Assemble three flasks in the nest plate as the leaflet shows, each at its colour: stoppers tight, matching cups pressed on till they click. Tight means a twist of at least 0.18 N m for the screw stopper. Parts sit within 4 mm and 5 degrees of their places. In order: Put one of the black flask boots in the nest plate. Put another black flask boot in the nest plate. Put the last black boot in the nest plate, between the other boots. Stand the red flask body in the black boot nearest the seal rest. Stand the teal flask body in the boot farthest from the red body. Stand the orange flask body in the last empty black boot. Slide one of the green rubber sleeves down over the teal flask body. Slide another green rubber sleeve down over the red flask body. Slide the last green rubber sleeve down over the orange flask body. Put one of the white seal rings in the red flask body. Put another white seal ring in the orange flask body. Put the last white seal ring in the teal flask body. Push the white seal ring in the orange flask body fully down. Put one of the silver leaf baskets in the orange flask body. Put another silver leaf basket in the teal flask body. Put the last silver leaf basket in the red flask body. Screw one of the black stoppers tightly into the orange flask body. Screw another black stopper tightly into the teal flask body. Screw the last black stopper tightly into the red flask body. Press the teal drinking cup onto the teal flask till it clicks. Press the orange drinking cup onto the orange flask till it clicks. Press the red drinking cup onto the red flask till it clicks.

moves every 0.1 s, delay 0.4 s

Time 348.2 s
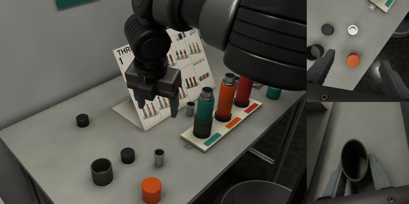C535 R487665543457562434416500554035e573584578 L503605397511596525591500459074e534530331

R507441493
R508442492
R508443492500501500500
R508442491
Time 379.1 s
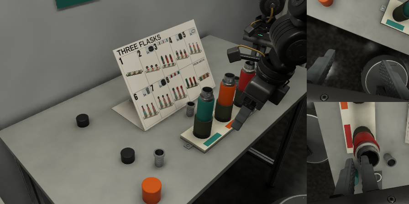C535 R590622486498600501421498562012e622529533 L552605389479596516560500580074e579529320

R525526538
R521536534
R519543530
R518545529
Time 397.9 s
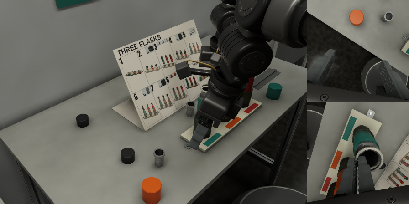C535 R547622445497600501401497514014e563529499 L525605375476596511543500590074e566529313

R506493508498502500500
R512487516496503501500
R520487527493505501500
R526493534491507501540
R529498538490508500540
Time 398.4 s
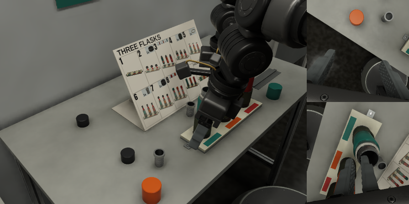C535 R547622445497600501401497514012e563529501 L525605375476596511543500590074e566529313

R529501537490507500540
R524504530492506500527
R518505522494505500500
R510503512
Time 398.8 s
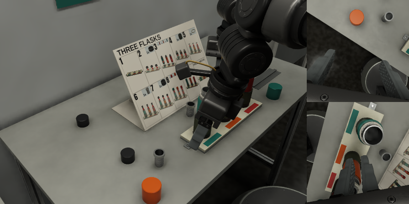C535 R557617457495599489403497524029e564528522 L525605375476596512543500590074e566529312

hold
R501500500500500499500
hold
R500500500
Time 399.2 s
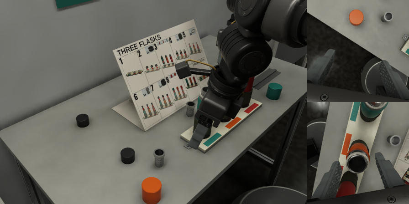C535 R564619467493598481405499530056e567532538 L525605375476596511543500590074e566529312

R500504501500496500500
R500511500500491500500
R499515500500488500500
R499514499500489500500e497509499
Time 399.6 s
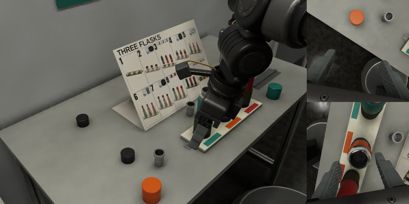C535 R565619467494598481405500531056e567532539 L525605375476596512543500590074e566529312

R500510500500492500500
R500504500500496500500
hold
hold
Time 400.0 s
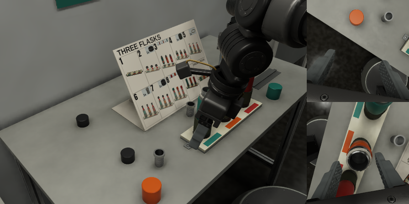C535 R564624467497598480401500517056e566536539 L525605375476596511543500590074e566529313

R500500500500500500497
hold
hold
R501500500500500500497
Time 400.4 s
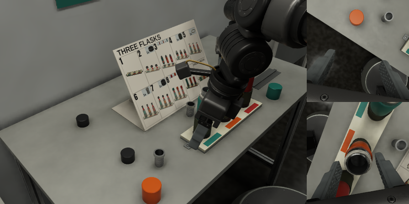C535 R564625467498598480401500514056e566537539 L525605375476596511543500590074e566529313

hold
R500500500500500500497
hold
R500500500500500500497
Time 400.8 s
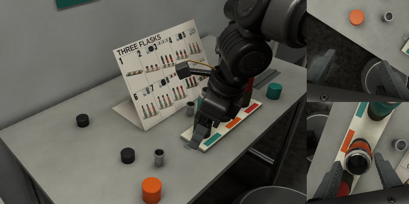C535 R564625467498598480401500514050e566537539 L525605375476596511543500590074e566529313

hold
R501500501500500500497
hold
hold
